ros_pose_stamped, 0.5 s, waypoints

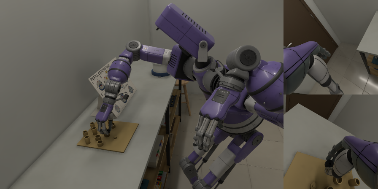R 576 -94 89, 0 0 -100, 77 64 0, 18, tips 15 30 124, 24 63 125, 5 63 125, -10 42 56. L 330 400 341, 0 0 -100, -92 -39 0, 96, tips 15 12 123, 21 -106 124, 4 -106 125, -13 -107 122. Base. Camera 645 818 731, -25 -86 -45, -95 31 -7
right_pose: {position: {x: 0.5762, y: -0.0941, z: 0.0895}, orientation: {x: -0.423, y: -0.906, z: 0.001, w: 0.001}}
right_gripper: {position: 0.0175}
right_thumb: {thumb_x: 0.0149, thumb_y: 0.0303, thumb_z: 0.1240}
right_index: {index_x: 0.0239, index_y: 0.0629, index_z: 0.1251}
right_middle: {middle_x: 0.0055, middle_y: 0.0628, middle_z: 0.1251}
right_ring: {ring_x: -0.0099, ring_y: 0.0421, ring_z: 0.0563}
left_pose: {position: {x: 0.3304, y: 0.4000, z: 0.3405}, orientation: {x: 0.833, y: -0.553, z: 0.000, w: 0.000}}
left_gripper: {position: 0.0960}
left_thumb: {thumb_x: 0.0151, thumb_y: 0.0120, thumb_z: 0.1231}
left_index: {index_x: 0.0211, index_y: -0.1057, index_z: 0.1242}
left_middle: {middle_x: 0.0040, middle_y: -0.1062, middle_z: 0.1253}
left_ring: {ring_x: -0.0125, ring_y: -0.1069, ring_z: 0.1215}
base: {forward: 0.0000, left: 0.0000, turn_left: 0.000}

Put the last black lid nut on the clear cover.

right_pose: {position: {x: 0.5762, y: -0.0940, z: 0.0892}, orientation: {x: -0.423, y: -0.906, z: 0.001, w: 0.001}}
right_gripper: {position: 0.0029}
right_thumb: {thumb_x: 0.0160, thumb_y: 0.0461, thumb_z: 0.1191}
right_index: {index_x: 0.0228, index_y: 0.0550, index_z: 0.1229}
right_middle: {middle_x: 0.0054, middle_y: 0.0551, middle_z: 0.1221}
right_ring: {ring_x: -0.0098, ring_y: 0.0413, ring_z: 0.0568}
left_pose: {position: {x: 0.3302, y: 0.3999, z: 0.3404}, orientation: {x: 0.833, y: -0.553, z: 0.000, w: 0.001}}
base: {forward: -0.0097, left: -0.0145, turn_left: 0.000}
